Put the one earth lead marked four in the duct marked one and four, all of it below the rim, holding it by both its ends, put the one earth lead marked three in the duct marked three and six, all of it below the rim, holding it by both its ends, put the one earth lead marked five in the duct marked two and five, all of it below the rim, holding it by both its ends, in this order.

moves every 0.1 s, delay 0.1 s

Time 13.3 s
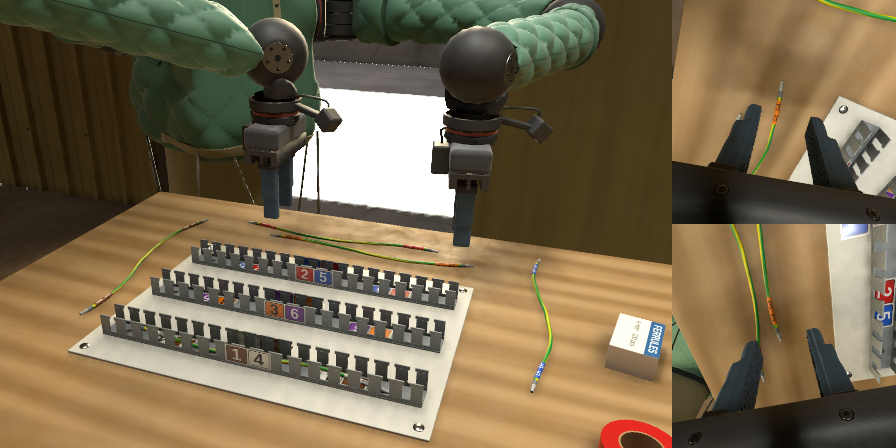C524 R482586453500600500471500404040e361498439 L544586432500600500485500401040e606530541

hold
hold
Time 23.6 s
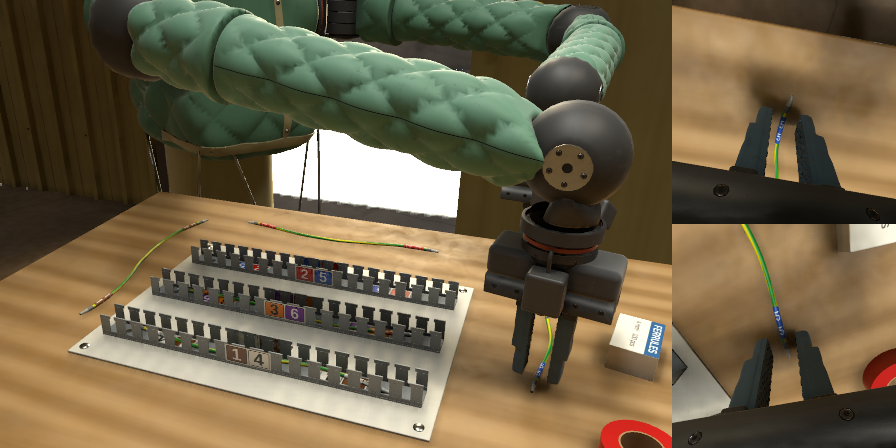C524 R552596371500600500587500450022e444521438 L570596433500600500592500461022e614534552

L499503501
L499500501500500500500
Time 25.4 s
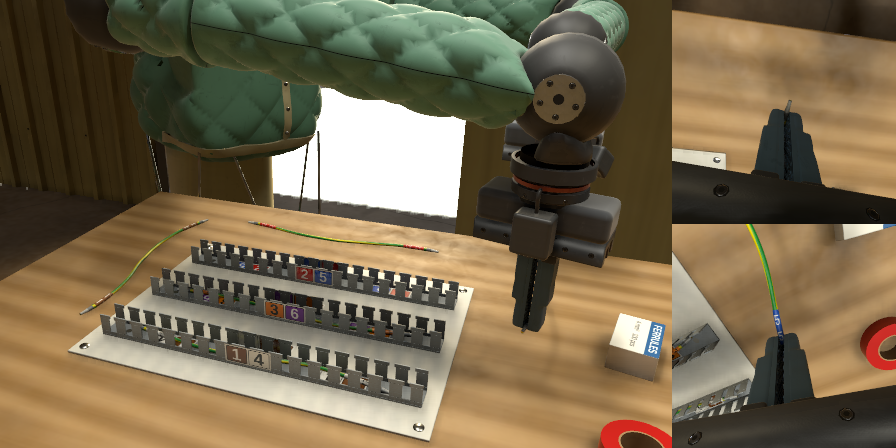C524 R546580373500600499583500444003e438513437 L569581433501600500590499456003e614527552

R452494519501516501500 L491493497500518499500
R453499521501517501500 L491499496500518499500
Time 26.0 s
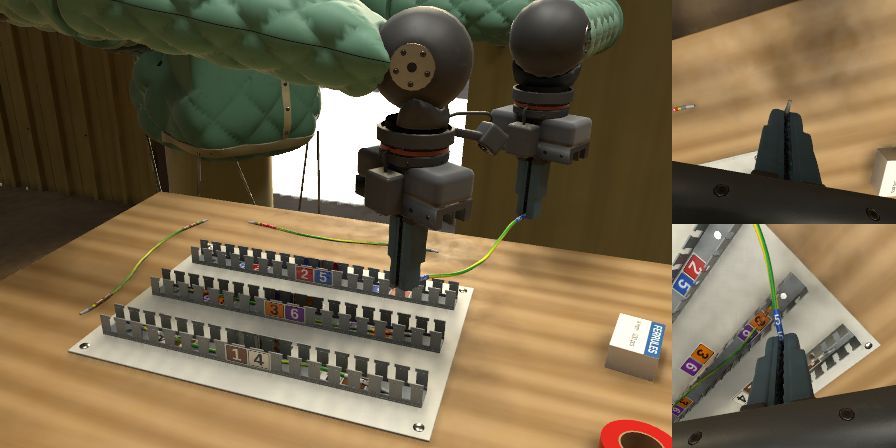C524 R517578385498600500558501418003e403504432 L563578430502600499565498424003e612526548

R459499527500517501500e465497502 L487499491500519499500
R460499528500517501500e465499503 L485499490500519499500
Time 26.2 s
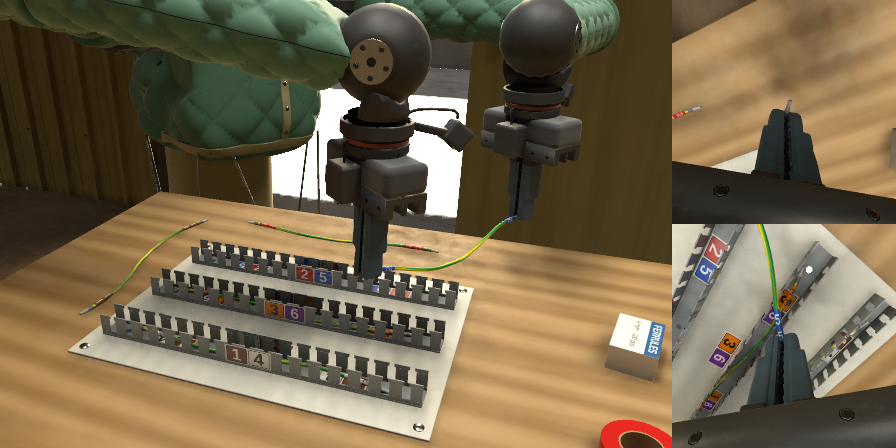C524 R506578392498600500544501410003e389501433 L560578427503600499551498414003e609526544

R462499528500517501500e467499504 L483499490500518499500
R464499529501517502500e471501504 L482498489500518499500
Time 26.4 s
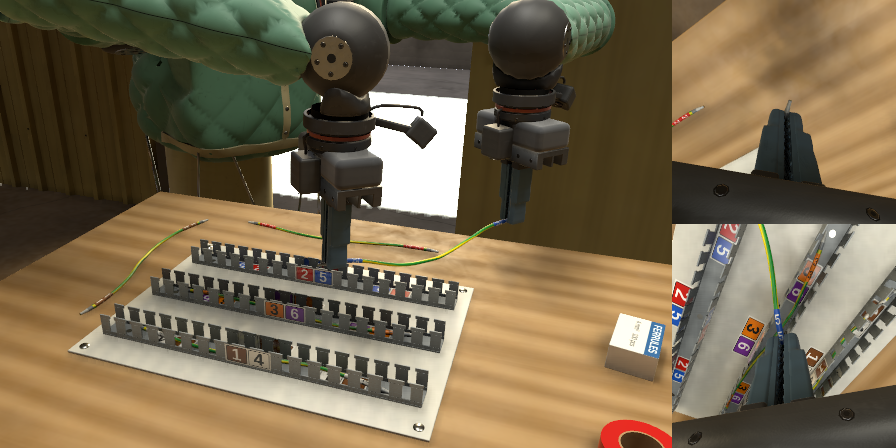C524 R498578397497600500533501406003e380499435 L556578425504600499538498408003e606525541

R465499530501517502500e472500505 L481499489500518499500
R466499532500518501500 L479499488500519499500
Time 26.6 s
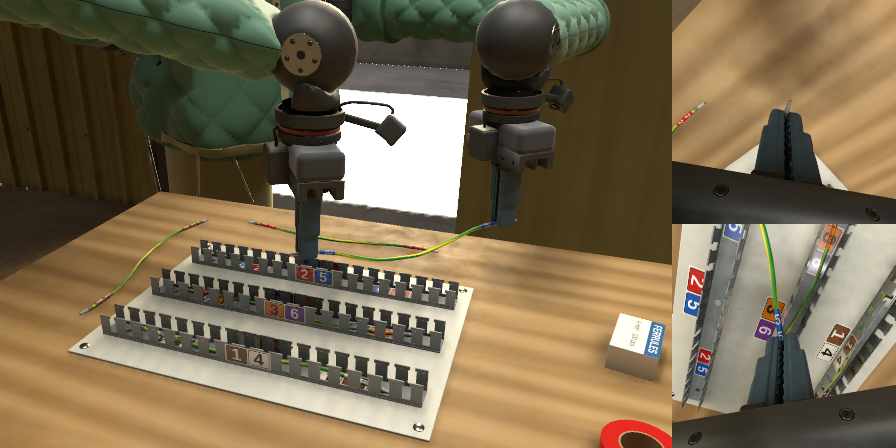C524 R492578402496600501524502403003e376499435 L553578423504600499529498404003e605525540

R468498531500517501500 L478498488500518499500e480502479
R469499532500517502500 L476498487500519499500e478500478
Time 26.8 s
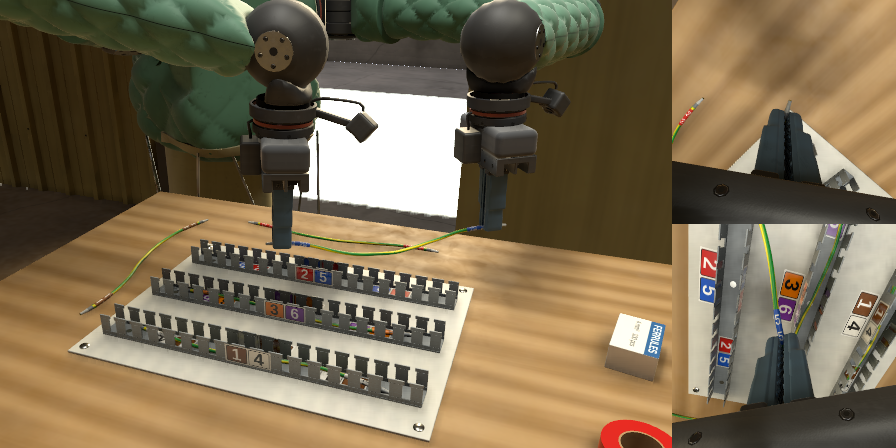C524 R485578408496600501511502401003e368498437 L549578420505600499516498401003e602525536

R472498532500517502500 L474498487500519499500
R474499531500517502500 L473499488500518499500
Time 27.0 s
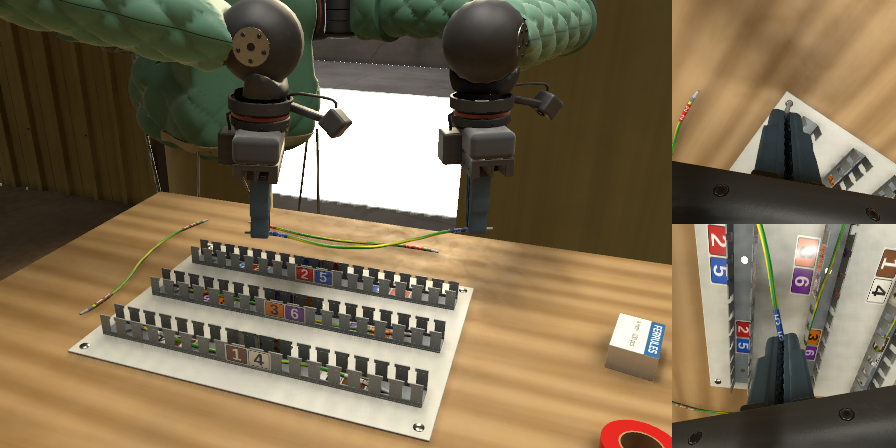C524 R479578415495600502499502400003e361497439 L543578417506600498502498400003e598524532

R475498531499517501500 L471499487500518499500
R477502531499517501500e481501507 L470503488501518499500
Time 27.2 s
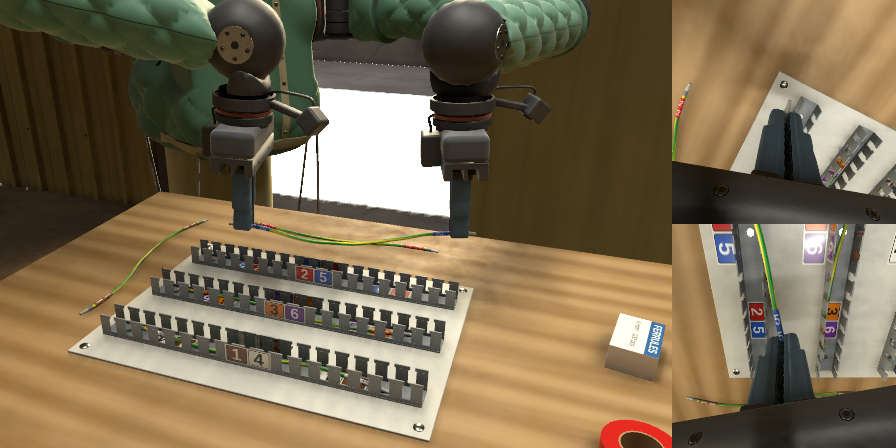C524 R473578421494600502486501401003e355498441 L537578414506600498488499401003e594524529

R480508528500515501500 L472508489501517499500
R487517519500510501500 L481517493500512499500e481511485
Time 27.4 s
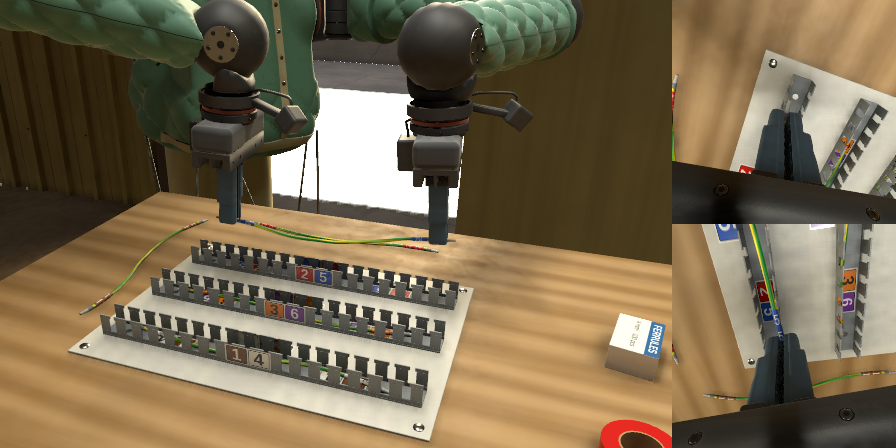C524 R468579427494600502474500403003e350498443 L531579411506600498475500403003e590525525

R494525511500505501500 L490525497e487515489
R500523504 L497523500500501500500e492515493
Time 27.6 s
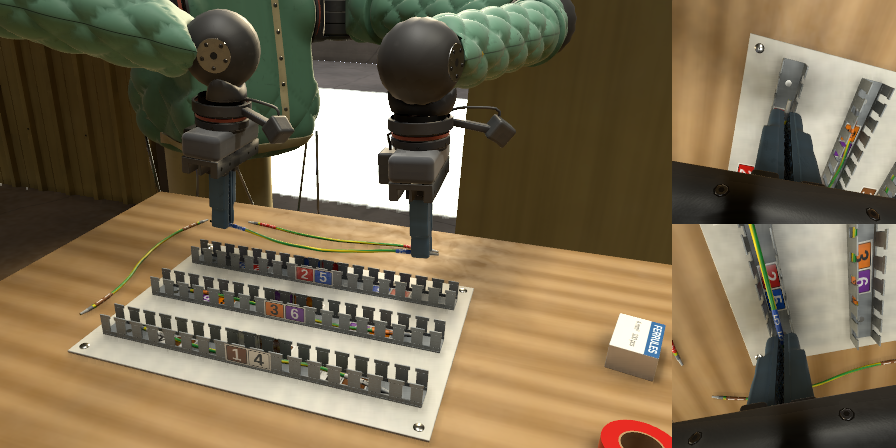C524 R466584430494600502469500405003e347499444 L527584410507600498468500405003e586526522

R503515501 L497515502
R502507501 L498506503
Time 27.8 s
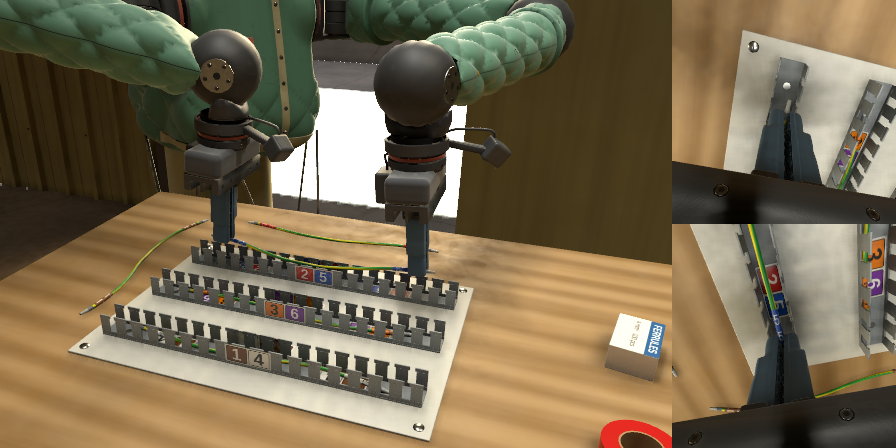C524 R466589430493600502468500405003e348500443 L527589409507600498468500405003e586528521

hold
L500498502
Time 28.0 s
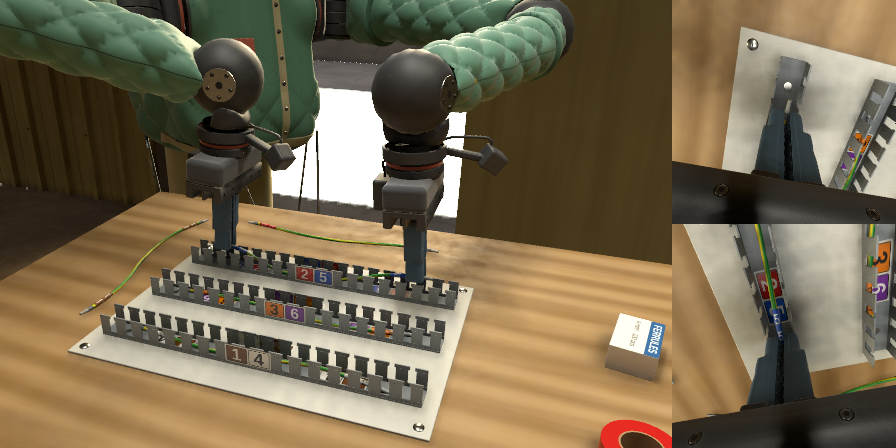C524 R466590430493600502468500405003e349501442 L526590409507600498468500405003e586529521

R500498501
R500499501500501500500 L500499501500501500500
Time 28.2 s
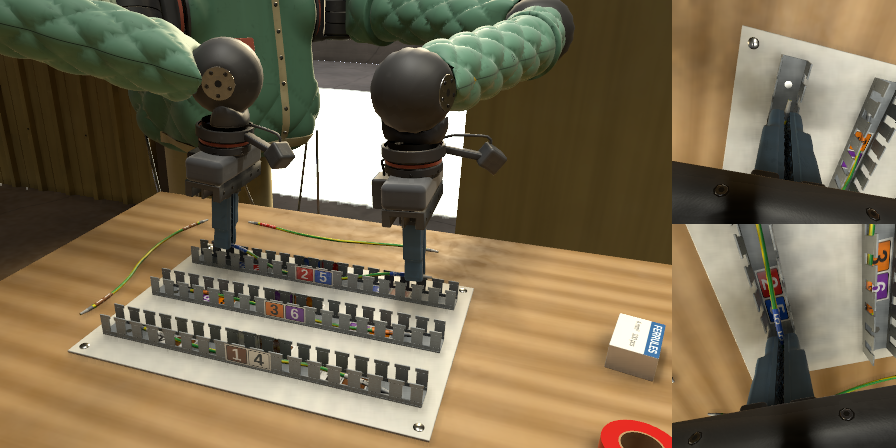C524 R466590430493600502468500405003e349501443 L526590410507600498468500405003e586529521

hold
R500498501500500500540 L500498501500500500540
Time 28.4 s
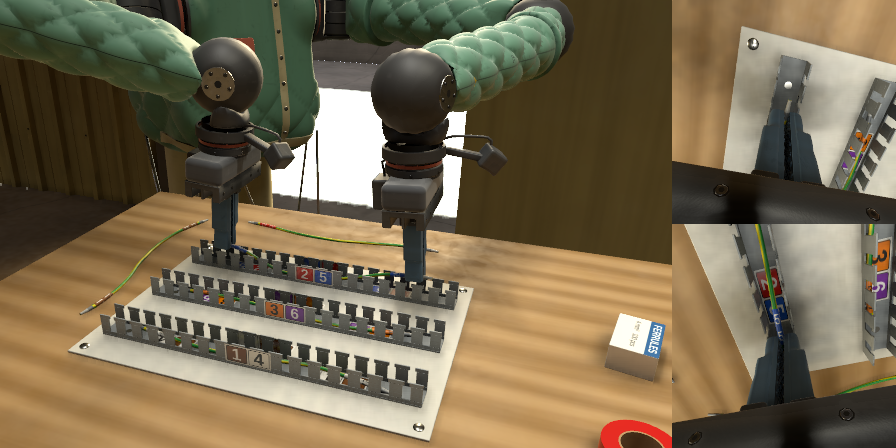C524 R466590430493600502467500406003e348502443 L526590409507600498467500406003e586529521

R500498501500500500540 L500498501500500500540
R501498501500500500540 L500498502500500500540
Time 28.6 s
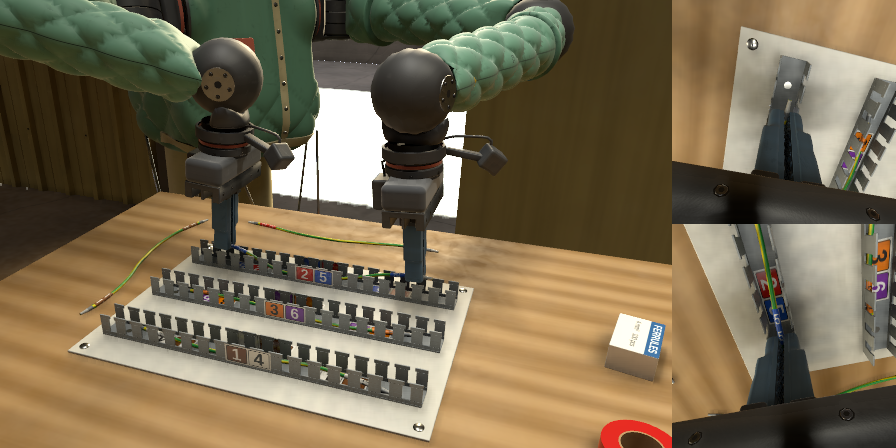C524 R466590430493600502467500405003e348502443 L526590409507600498467500405005e586529521

R501498502500500500540 L500499502500500500535
R500498502500500500524
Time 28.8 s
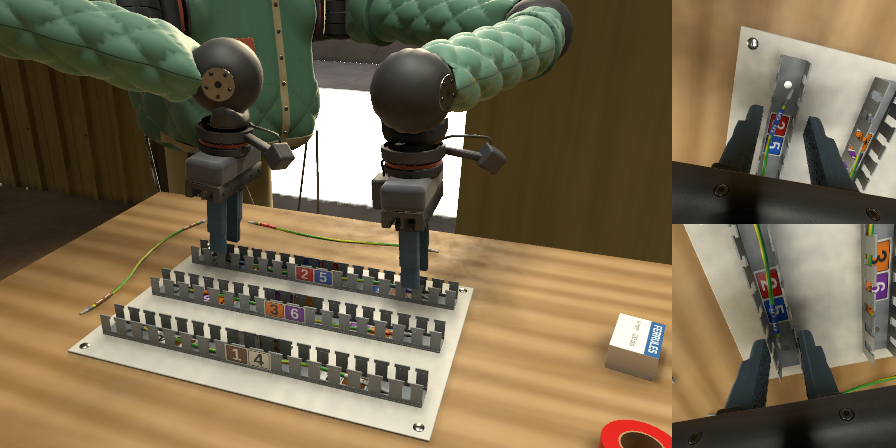C524 R466590430493600503467500406037e349502442 L526590410507600498467500406043e586529521

hold
hold
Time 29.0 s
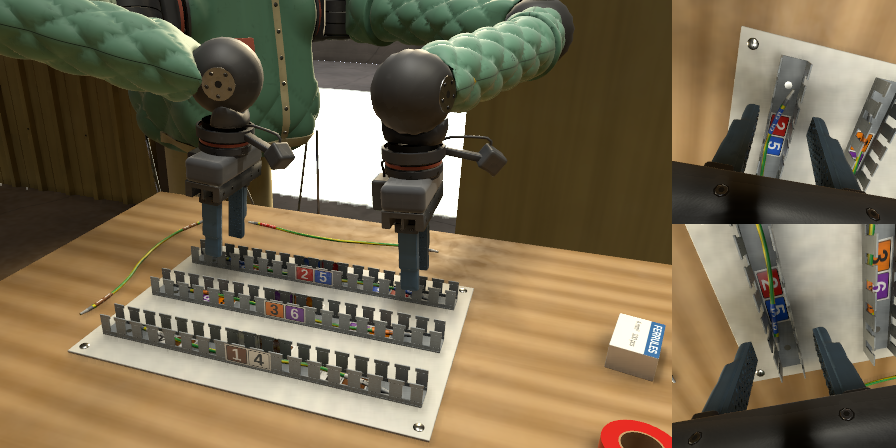C524 R466590430493600503467500406050e349502443 L526590410507600498467501406049e586529521

hold
R501492501 L501492501
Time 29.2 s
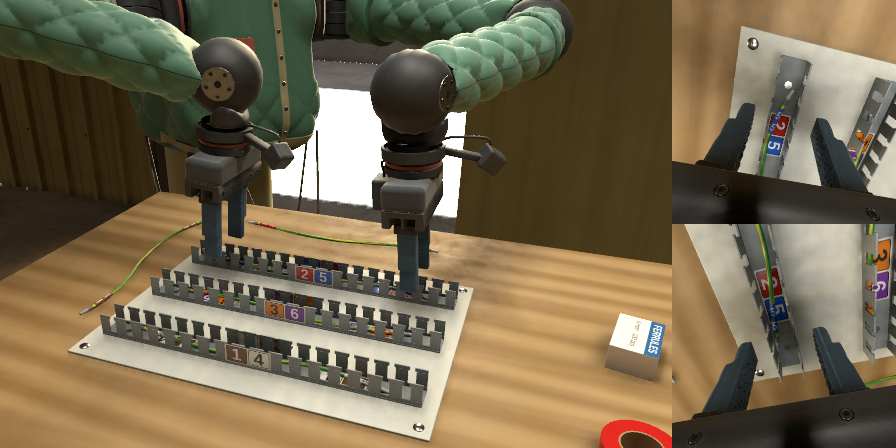C524 R466590430493600503467500406050e348502443 L526590410507600498467501406050e586529521

R501481501 L501481501
R500469501 L500468501
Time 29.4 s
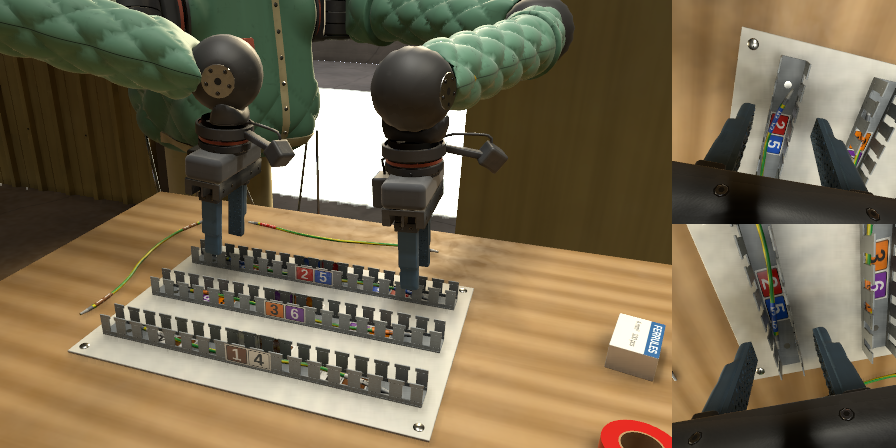C524 R466588430493600503467500406050e348501443 L526588409507600498467501406050e586529521

R500458501e500486503 L500458502e493483497
R500456502e502485503 L500455502e493481497
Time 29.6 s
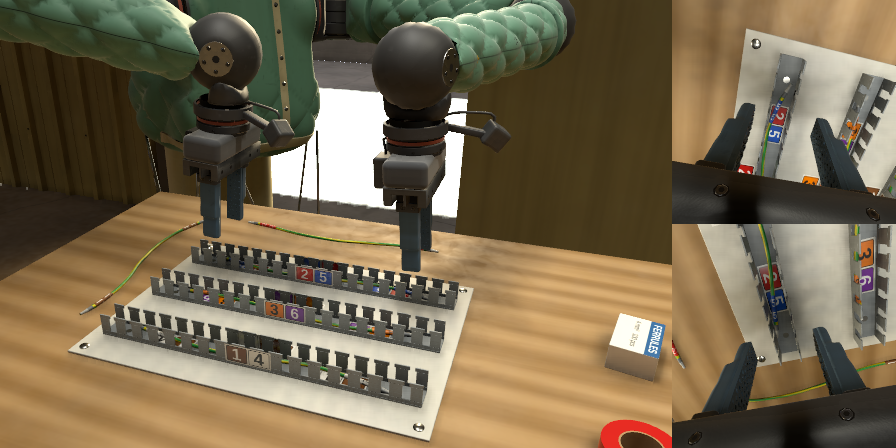C524 R466581430494600503467500406050e347500443 L526581409507600498467500406050e586526521

R501457502e502486503 L501457501e493483496
R501465501e503490502 L500464501e493488496
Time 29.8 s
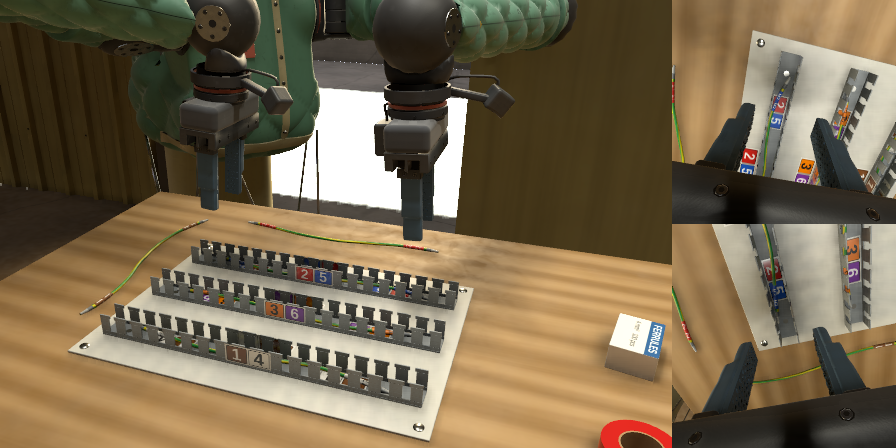C524 R466572430494600502467500406050e346496445 L526572410507600498467500406050e586521521

R501474500 L500474501e493493496
R500483501 L500483501e494496497
